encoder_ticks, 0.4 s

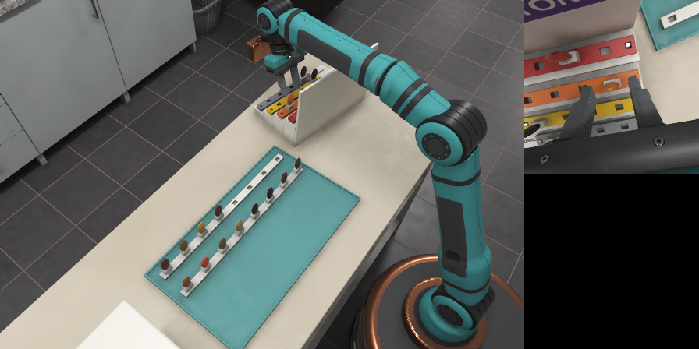R joints 0 21 71 1 107 3, 796 5 170, -33 2 -94, 6 100 0, 38. Base. Camera 150 753 1096, 42 -41 -81, -70 -72 0
2047,2287,2855,2062,3267,2087,38,0,0,2048

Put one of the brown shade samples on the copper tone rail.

1980,2270,2834,2073,3308,2134,38,0,0,2048
